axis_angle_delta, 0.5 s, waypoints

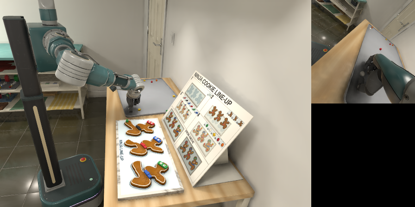R 344 -304 1, -1 1 -100, 38 93 0, 14, tips 18 26 106, 18 67 108, 6 44 74, -10 40 66, -21 39 59. Base. Camera -67 -1187 554, 48 74 -46, 85 -52 5

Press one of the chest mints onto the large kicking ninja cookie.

position: 0.0 0.0 0.0; rotation: -0.16 -0.72 0.67 0.1; gripper: 0.5; thumb: -0.1 0.5 0.0; index: 0.1 -0.9 0.0; middle: 0.0 0.0 0.0; ring: 0.0 0.0 -0.1; little: 0.0 0.0 0.0
base: 0.0 0.0 0.0
